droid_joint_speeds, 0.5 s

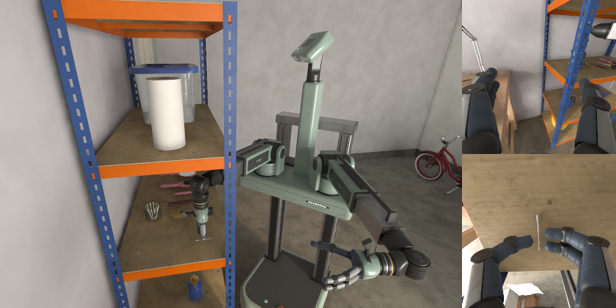R joints 2 93 119 0 -93 132, 588 -193 23, 0 0 -100, -70 -71 0, 16, tips 0 -17 130, 12 16 131, -12 16 131. L joints 36 86 141 85 -97 -7, 621 283 182, 48 -88 -7, -88 -48 -4, 126, tips 0 75 145, 12 -74 147, -12 -74 147. Torso joints 678. Camera 1206 369 733, -77 -52 -38, -56 83 0

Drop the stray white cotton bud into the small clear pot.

[0.00, -0.04, -0.002, 0.00, 0.04, 0.00, 0.87, 0.000, 0.000, 0.000, 0.000, 0.000, 0.000, 0.000, 0.000, 0.000, 0.00, 0.00, 0.000, 0.00, 0.00, 0.00, 0.00, 0.000, 0.000, 0.000, 0.000, 0.000, 0.000, 0.000, 0.000, 0.000, 0.000]
